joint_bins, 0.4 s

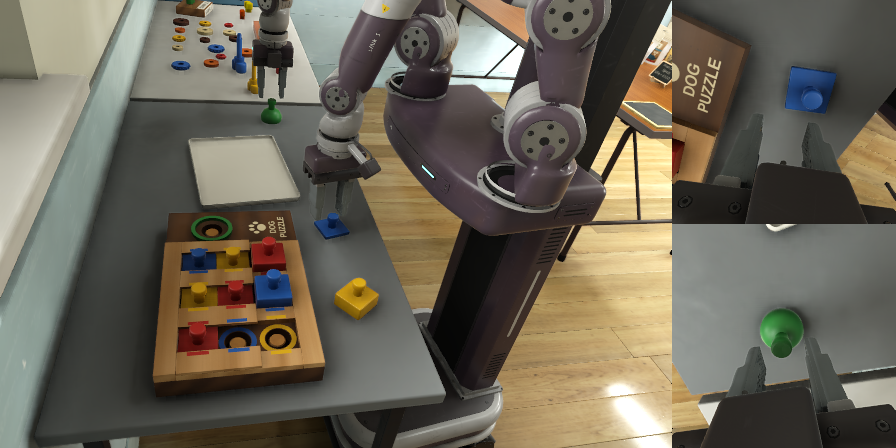R joints 51 23 32 95 0 30 -134, 300 -480 77, 0 1 -100, 99 -12 0, 40. L joints -34 10 42 109 -1 20 -47, 305 22 72, 0 1 -100, -99 -12 0, 40. Torso joints 639. Base. Camera 588 718 603, -32 -73 -60, -94 31 12

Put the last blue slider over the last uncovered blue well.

128 128 128 128 128 128 128 109 107 136 133 125 127 118 157 109 128 128 128 128
